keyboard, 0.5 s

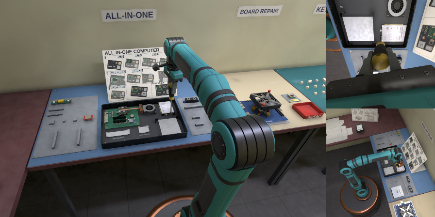R 63 607 857, 0 100 0, -42 0 91, 31. Camera 786, 2 65 76, 100 -3 0

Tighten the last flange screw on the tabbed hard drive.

> d2 w4 e59 x9
